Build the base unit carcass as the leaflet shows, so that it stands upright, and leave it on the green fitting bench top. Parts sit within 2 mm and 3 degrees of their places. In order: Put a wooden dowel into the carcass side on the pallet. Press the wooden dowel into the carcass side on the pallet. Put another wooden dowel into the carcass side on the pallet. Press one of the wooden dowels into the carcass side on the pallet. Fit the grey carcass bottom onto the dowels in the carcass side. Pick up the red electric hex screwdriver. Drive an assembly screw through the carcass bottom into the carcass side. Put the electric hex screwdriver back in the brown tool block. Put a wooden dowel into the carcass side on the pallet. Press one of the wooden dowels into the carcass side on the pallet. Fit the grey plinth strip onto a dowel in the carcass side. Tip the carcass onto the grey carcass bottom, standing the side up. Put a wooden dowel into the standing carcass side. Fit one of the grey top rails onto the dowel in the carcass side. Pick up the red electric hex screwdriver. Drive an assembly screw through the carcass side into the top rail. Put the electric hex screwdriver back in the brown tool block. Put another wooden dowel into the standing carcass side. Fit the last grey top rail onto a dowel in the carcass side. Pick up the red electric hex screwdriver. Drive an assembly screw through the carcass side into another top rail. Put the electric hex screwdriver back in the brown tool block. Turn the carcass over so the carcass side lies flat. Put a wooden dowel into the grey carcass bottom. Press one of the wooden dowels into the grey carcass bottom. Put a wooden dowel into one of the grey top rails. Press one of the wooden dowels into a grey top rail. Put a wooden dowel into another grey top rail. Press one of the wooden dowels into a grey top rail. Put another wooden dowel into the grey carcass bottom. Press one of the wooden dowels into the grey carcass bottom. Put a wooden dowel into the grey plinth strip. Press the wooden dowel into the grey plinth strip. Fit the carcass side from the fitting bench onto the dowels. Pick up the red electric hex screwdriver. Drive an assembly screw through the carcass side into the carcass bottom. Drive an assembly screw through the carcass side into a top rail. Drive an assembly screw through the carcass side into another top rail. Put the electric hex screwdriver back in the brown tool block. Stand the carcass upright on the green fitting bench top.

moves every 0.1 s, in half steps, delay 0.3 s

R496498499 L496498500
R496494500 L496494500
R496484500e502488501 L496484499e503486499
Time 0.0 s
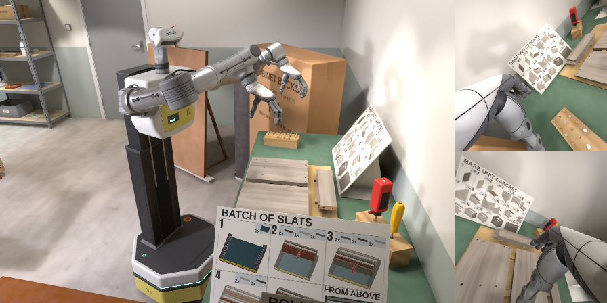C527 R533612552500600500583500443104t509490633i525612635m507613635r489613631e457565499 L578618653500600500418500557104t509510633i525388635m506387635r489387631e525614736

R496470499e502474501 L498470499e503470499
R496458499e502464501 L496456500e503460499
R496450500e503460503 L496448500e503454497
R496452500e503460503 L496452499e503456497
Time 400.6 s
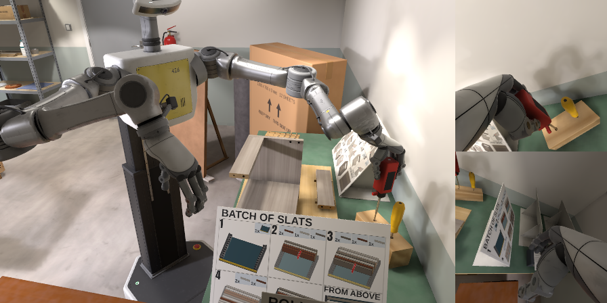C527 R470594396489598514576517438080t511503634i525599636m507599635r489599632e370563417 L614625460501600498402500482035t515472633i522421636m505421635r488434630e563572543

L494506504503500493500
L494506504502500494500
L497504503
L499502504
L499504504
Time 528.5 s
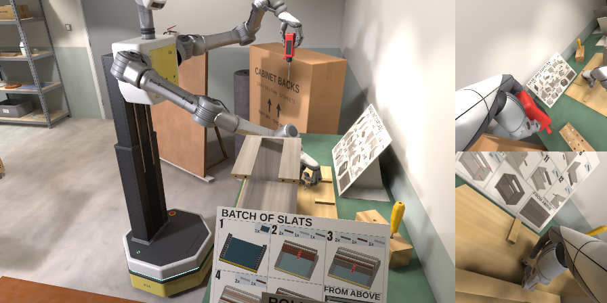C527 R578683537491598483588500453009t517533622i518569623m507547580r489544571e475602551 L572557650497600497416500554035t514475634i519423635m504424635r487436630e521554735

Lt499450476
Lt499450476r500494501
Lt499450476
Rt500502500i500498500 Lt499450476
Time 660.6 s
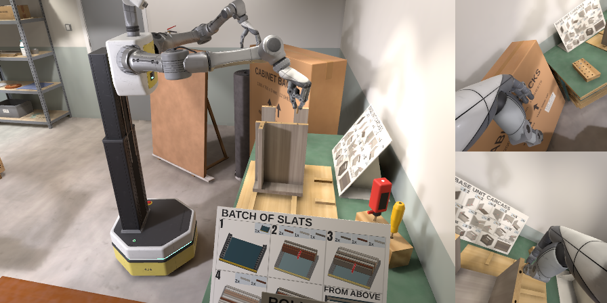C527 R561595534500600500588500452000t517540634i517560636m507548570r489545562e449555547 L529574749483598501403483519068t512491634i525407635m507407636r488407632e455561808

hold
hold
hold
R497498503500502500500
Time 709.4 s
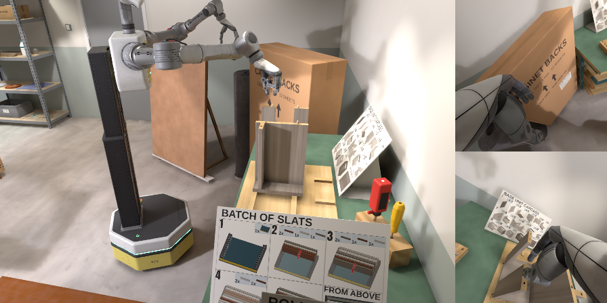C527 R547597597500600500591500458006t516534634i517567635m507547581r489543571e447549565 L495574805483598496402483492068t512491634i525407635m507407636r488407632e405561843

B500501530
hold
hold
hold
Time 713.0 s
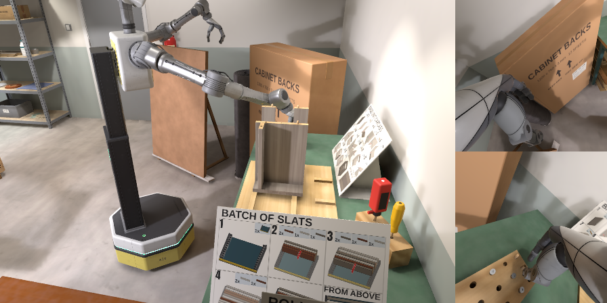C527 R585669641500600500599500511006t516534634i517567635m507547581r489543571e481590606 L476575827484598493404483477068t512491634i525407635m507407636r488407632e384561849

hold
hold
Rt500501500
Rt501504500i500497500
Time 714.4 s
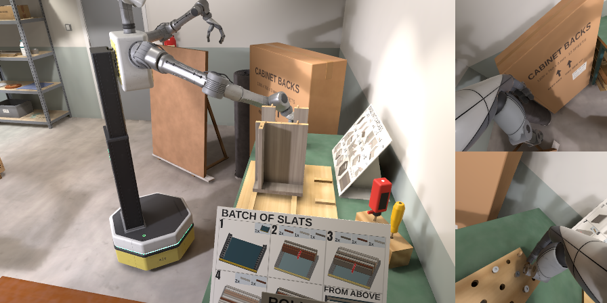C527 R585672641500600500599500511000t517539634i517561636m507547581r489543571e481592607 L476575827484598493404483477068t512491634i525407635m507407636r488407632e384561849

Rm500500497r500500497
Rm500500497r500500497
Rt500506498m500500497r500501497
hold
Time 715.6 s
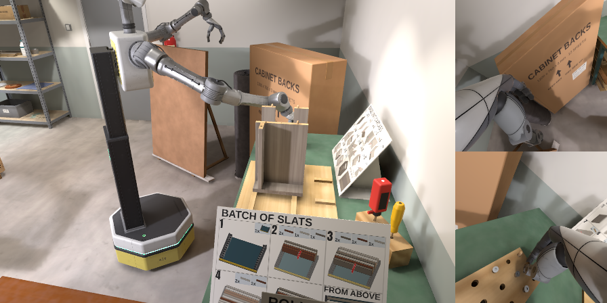C527 R585672641500600500599500511000t517541634i517560635m507548570r489545562e478602608 L476575827484598493404483477068t512491634i525407635m507407636r488407632e384561849

R496498500
hold
hold
R498482499
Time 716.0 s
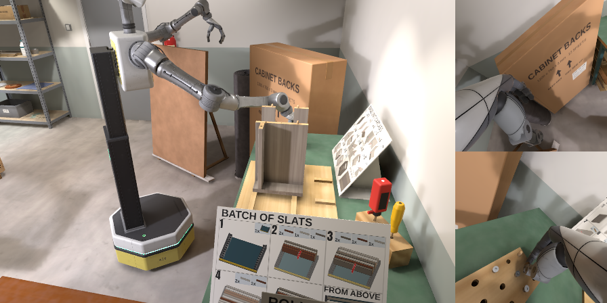C527 R585672641500600500599500511000t517541634i517560635m507548570r489545562e476607610 L476575827484598493404483477068t512491634i525407635m507407636r488407632e384561849

R498464499
R496450499
R493442495500502500500
R485428479500504500500t500505499
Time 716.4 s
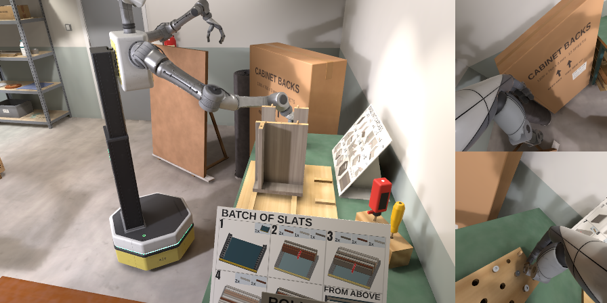C527 R585669641500600500599500511000t517541634i517560635m507548570r489545562e476606609 L476575827484598493404483477068t512491634i525407635m507407636r488407632e384561849

R478418463500508500500t500504499i500496498r500500501
R473410453499510502500t501505499i501495498
R471406448501510503500t501507498i501494498
R469406447502510501500t501506498r500500499
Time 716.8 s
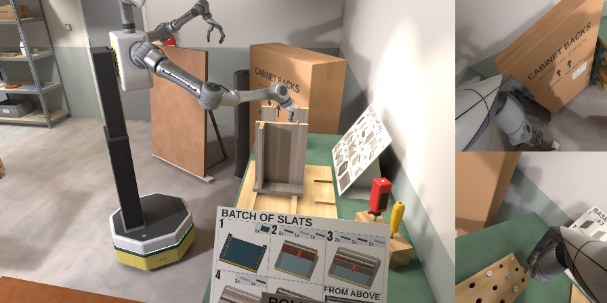C527 R583656638501600500600499508000t517540634i517560635m507548570r489545562e474600600 L476575827484598493404483477068t512491634i525407635m507407636r488407632e384561849

R470406450500510500500
R471406448499510502500
R471406448501510503500
R469408443501510503500
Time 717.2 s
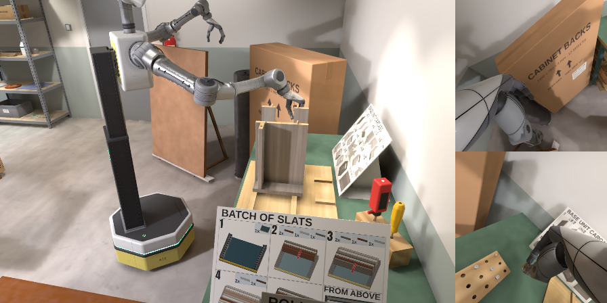C527 R577636627501600500600499500000t517541634i517560635m507548570r489545562e469590588 L476575827484598493404483477068t512491634i525407635m507407636r488407632e384561849

R464416437499512502500
R459426428499512502500
R454440420500514500500
R450454412500514500500
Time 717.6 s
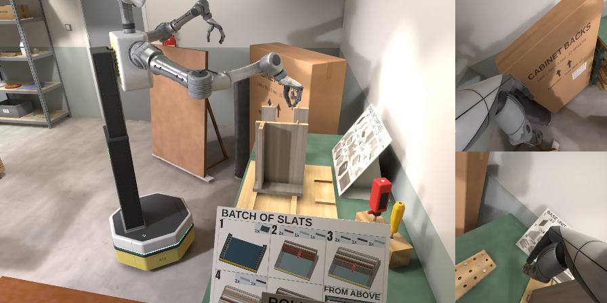C527 R571616615500600500600500492000t517541634i517560635m507548570r489545562e463578579 L476575827484598493404483477068t512491634i525407635m507407636r488407632e384561849

R448466407501514503500
R447474404501516503500
R447478404500516500500t501505499i501495499
R447478409498514499500t500504499i500496499r500500501e442450473
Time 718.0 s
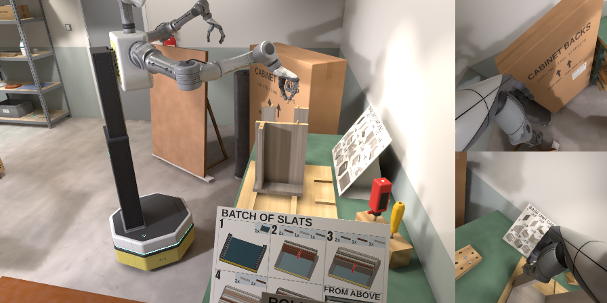C527 R562605597501600500598499482000t517541634i517560635m507548570r489545562e451566568 L476575826484598493404483477068t512491634i525407635m507407636r488407632e384561849

R447478411499514502500i500497499m500500501r500500502e449492476
R446480408499516502500i501496499e457528477
R445480404499516502500t501505498i501495498e457530479
R445482404499516502500t501506498i501494498
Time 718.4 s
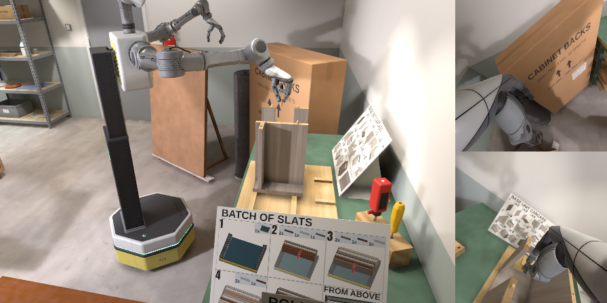C527 R551600576501600500596499471000t517540634i517560635m507548570r489545562e437557561 L476575826484598493404483477068t512491634i525407635m507407636r488407632e384562849

R446480408499516502500i501493498m500500499r500500499
R448482413497514503500
R454490424497512503500
R468512449499508502500r500501499
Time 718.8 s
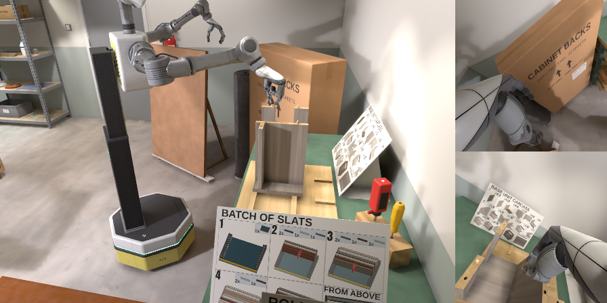C527 R540596555501600501592500460000t517541634i518560635m507548571r489545564e428565556 L476575826484598493404483477068t512491634i525407635m507407636r488407632e385562849

R484536475499504502500
R493538491t501505499i501495498
R496528500t500503500i500497499m500500501r500499501
R495514502m500499502r500499502
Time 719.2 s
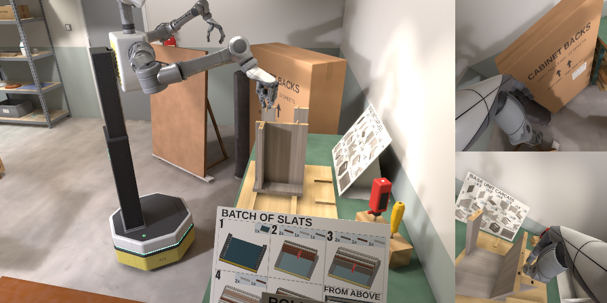C527 R532597541500600501589500453000t517541634i518560635m507548570r489546562e423570555 L476574827484598493404483477068t512491634i525407635m507407636r488407632e385562849

Rt501504499
Rm499500502r500499502
hold
hold
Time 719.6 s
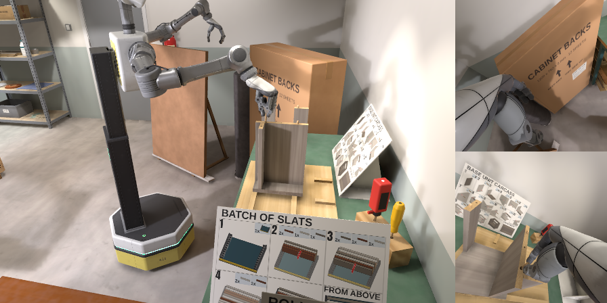C527 R532602540500600500588500453000t517540634i517561635m507547572r489545563e422572555 L476575826484598493404483477068t512491634i525407635m507407636r488407632e385562849

R499498502
R499498502
hold
R497500503
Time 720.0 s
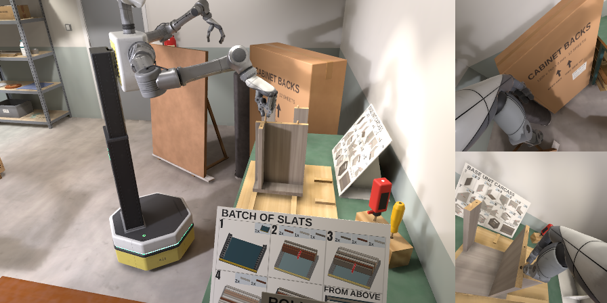C527 R532602540500600500588500453000t517540634i517561636m506548573r489544565e423572555 L476575826484598493404483477068t512491634i525407635m507407636r488407632e385562849

hold
R497500501
R497502501
R496502500
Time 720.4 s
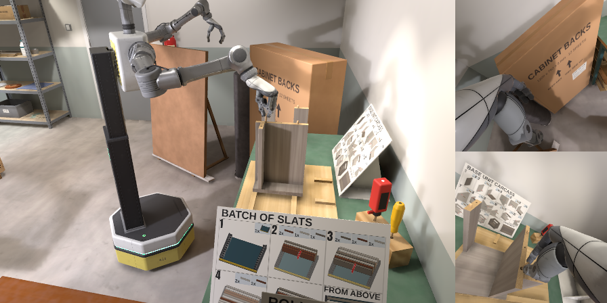C527 R533603540500600500588500453000t517540634i517561636m506548573r489544565e423572555 L476575826484598493404483477068t512491634i525407635m507407636r488407632e385562849

R496502500
hold
R497500503e502494501
R497500503e500490500
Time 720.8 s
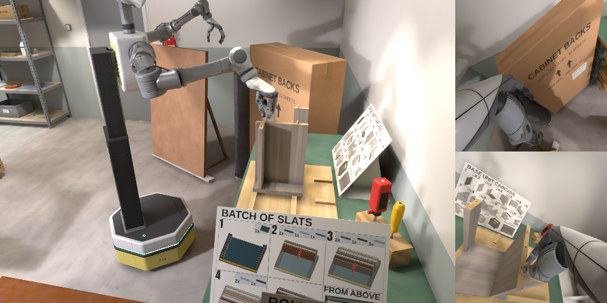C527 R533604540500600500588500453000t517540634i517561636m506548573r489544565e423572555 L476575826484598493404483477068t512491634i525407635m507407636r488407632e385562849

Re502496501
hold
hold
hold
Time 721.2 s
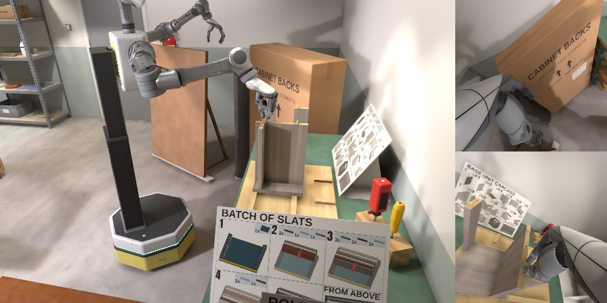C527 R532604540500600500588500453000t517540634i517560635m506548573r489544565e422572554 L476575826484598493404483477068t512491634i525407635m507407636r488407632e384562849

Rt501503499
Rt500501500i500499500
Rt500499500i500501500
hold
Rt500499500i500501500
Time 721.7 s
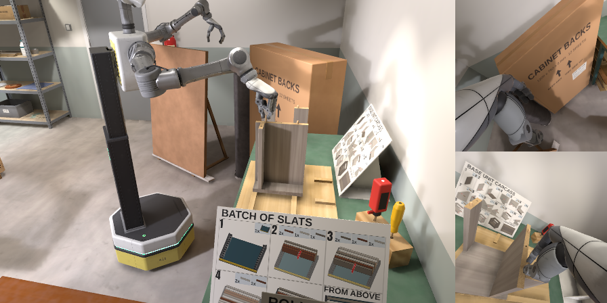C527 R532604540500600500588500453000t517540634i517561636m506548573r489544565e422572555 L476575826484598493404483477068t512491634i525407635m507407636r488407632e385562849

Rt500499500i500502500
Rt499497500i499504500
Rt499496500i499504500
Rt499497500i499504500m500500502r500500502
Rm500499504r500499504
R496496500m500498504r500499505
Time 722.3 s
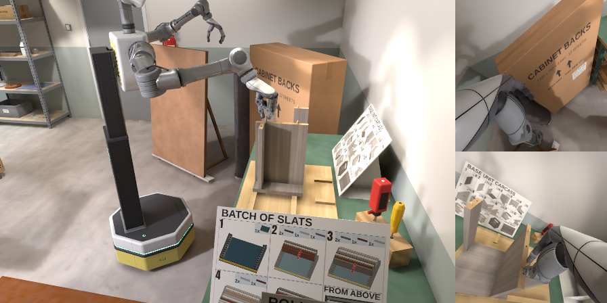C527 R533604540500600500588500453003t516537634i517563635m506548573r489544565e422572555 L476575826484598493404483477068t512491634i525407635m507407636r488407632e384562849

R496490500m500499504
R496484500r500500502
R497476503m500501502
R494474504r500500501
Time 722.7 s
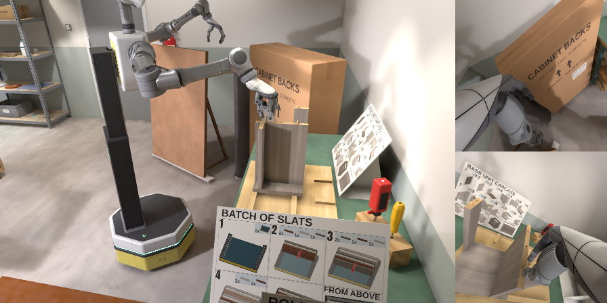C527 R533604540500600500588500453006t516534634i517566635m507547577r489543569e422572555 L476575826484598493404483477068t512491634i525407635m507407636r488407632e384562849

R484480507
R476492512
R481500510
R492506505
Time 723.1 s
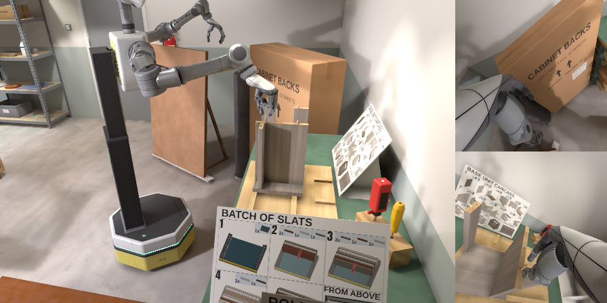C527 R532600540500600500588500453006t516534634i517567635m507547580r489543571e422571554 L476575827484598493404483477068t512491634i525407635m507407636r488407632e384562849

R497508501
R497510501
R497514501
R495520502
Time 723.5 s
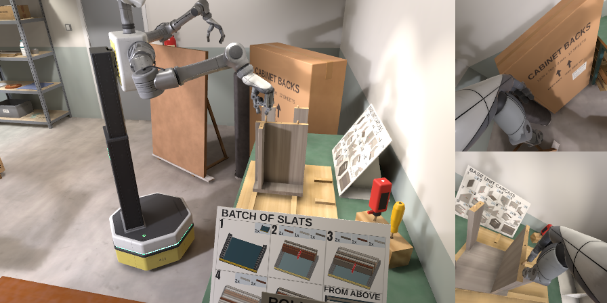C527 R529601542500600500588500453007t516534634i517567635m507547580r489543571e420573554 L476574826484598493404483477068t512491634i525407635m507407636r488407632e384562849

R496528500
R496534500
R496538500
R496544500i500501501
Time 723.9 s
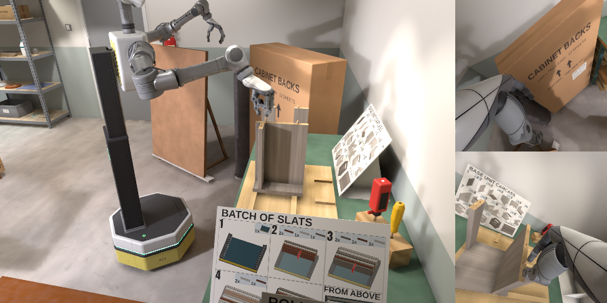C527 R529603542501600499588499453006t516534634i517566635m507547580r489543571e420574554 L476574827484598493404483477068t512491634i525407635m507407636r488407632e385562849

R496550499
R496554499e496510500
R496552499
hold
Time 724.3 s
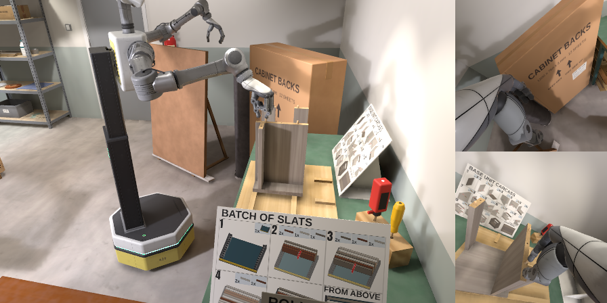C527 R529605542502600498588497453006t516534634i517566635m507547580r489543571e419576554 L475575827484598493404483477068t512491634i525407635m507407636r488407632e385562848

R496548499
Ri500502502
hold
hold
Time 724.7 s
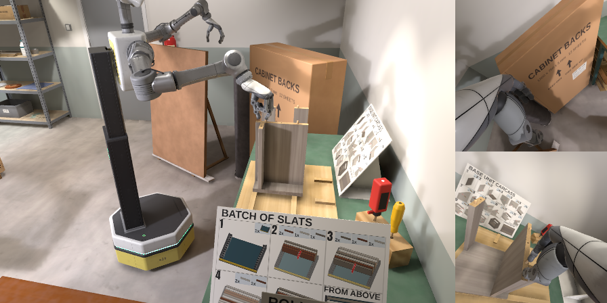C527 R530606542503600498588496453006t516534634i517566635m507547580r489543571e419575554 L475575827484598493404483477068t512491634i525407635m507407636r488407632e385562848

R496518499i499503502
R497488501
R508462514
R516444532502494501500i500501500
R527462564500490500500i500499499
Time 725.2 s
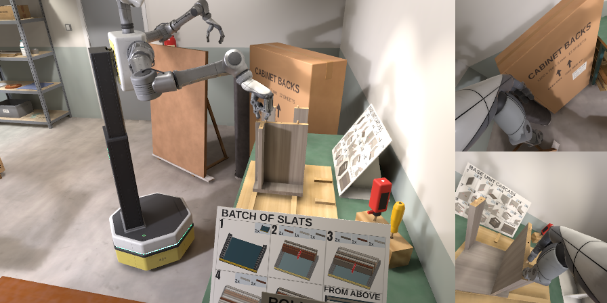C527 R529605542501600499588499453007t516534634i516568637m507547580r489543571e420574554 L476575827484598493404483476068t512491634i525407635m507407636r488407632e385562848

R540488591500486500500i500498499e542458512
R547504600500486500500i500499499e545450515
R552510599500486500500e552452520
R554512598502484501500e555448525
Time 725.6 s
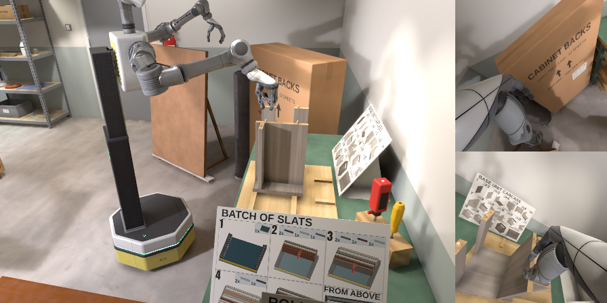C527 R537598555500600500591500459007t516534634i516567636m507547580r489543571e426567556 L476574827484598493404483476068t512491634i525407635m507407636r488407632e384561849

R552510597503484499500e558450529
R547508593501486496500e559484529
R544504590501486496500e562532528
R546508593503486499500
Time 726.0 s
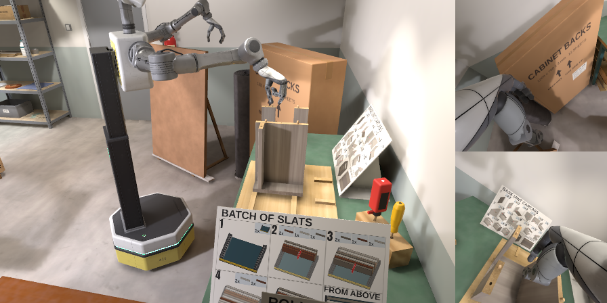C527 R549602577498600499595501469006t516534634i517566636m507547580r489543571e438556561 L476575826484598493404483477068t512491634i525407635m507407636r488407632e385562849

R552512597503486499500
R553518600501484498500
R552522599501484498500
R547534593501486498500
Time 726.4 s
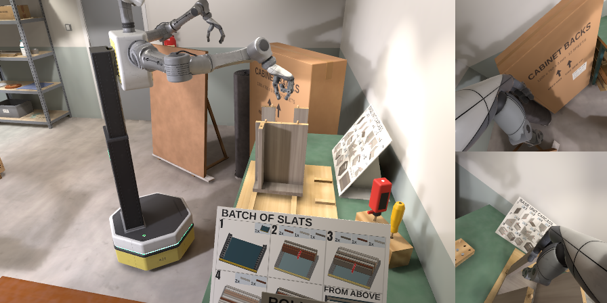C527 R560604597499600500598501479006t516534634i517566636m507547580r489543571e452565569 L476575826484598493404483477068t512491634i525407635m507407636r488407632e384561849

R541550587499486497500
R535568576499488497500
R531580564501488498500
R530588557501488496500
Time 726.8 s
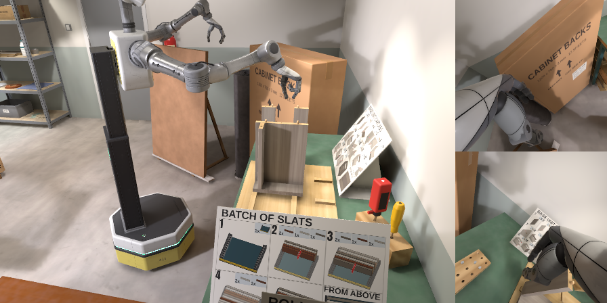C527 R571612618499600500600501491006t516534634i517566636m507547580r489543571e466578582 L476575827484598493404483477068t512491634i525407635m507407636r488407632e384561849

R528594554501490498500
R527596553501490498500
R527594553501490498500
R527594553501492498500
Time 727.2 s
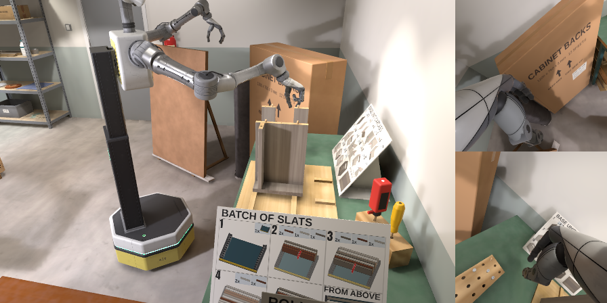C527 R579631631499600500600501500006t516534634i517566636m507547580r489543571e473589593 L476575827484598493404483476068t512491634i525407635m507407636r488407632e384561849

R525592552501492498500
R520586542500492496500
R513578528500494496500e514532548
R506562513e508524535
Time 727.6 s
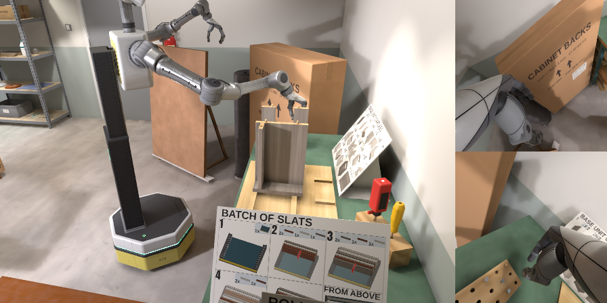C527 R585651644498600500600502507006t516534634i517566636m507547580r489543571e478600607 L476575827484598493404483477068t512491634i525407635m507407636r488407632e384561849

R500548500501500498500
R495528496
R494510498
hold
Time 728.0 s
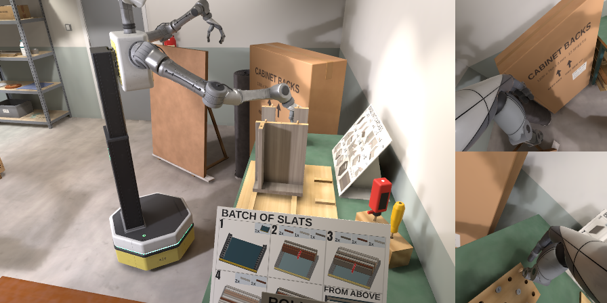C527 R588665649500600500599500510006t516534634i517566636m507547580r489543571e479605615 L476575827484598493404483477068t512491634i525407635m507407636r488407632e384561849

R496498499500500500500
hold
hold
R497508497
R496518499
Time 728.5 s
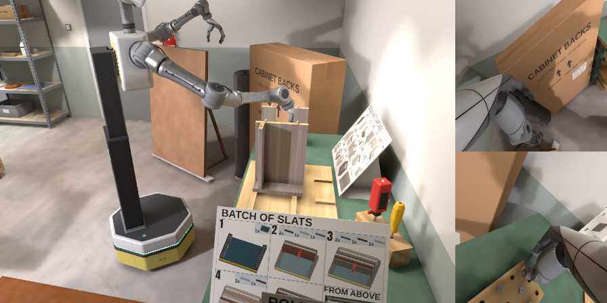C527 R588667648500600500599500510006t516534634i517566636m507547580r489543571e479606615 L476575827484598493404483477068t512491634i525407635m507407636r488407632e384561849

R496522500
R496518500
R496510500
hold
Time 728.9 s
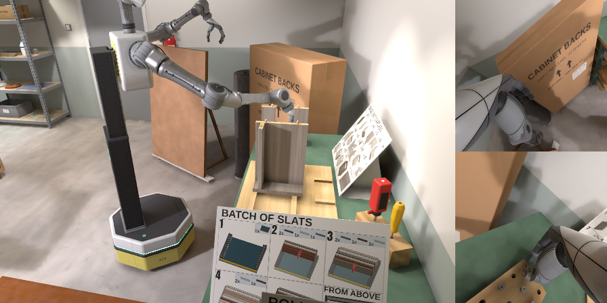C527 R588670648500600500599500510006t516534634i517566636m507547580r489543571e479607616 L476575827484598493404483477068t512491634i525407635m507407636r488407632e384561849

R496500499
hold
hold
R497500501
Ri500501500
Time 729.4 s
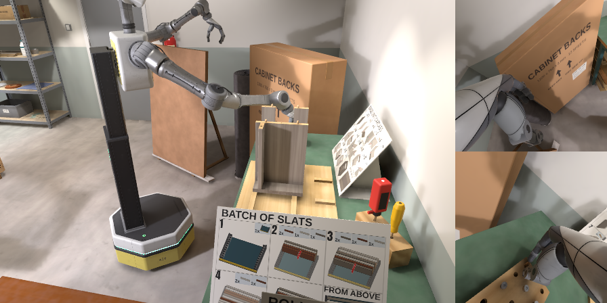C527 R588672648500600500599500510006t516534634i517566635m507547580r489543571e479608617 L476575827484598493404483477068t512491634i525407635m507407636r488407632e384561849

R497502501
hold
R497502501
hold
Ri500502500
R497502501
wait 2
Rt500501499i499500500
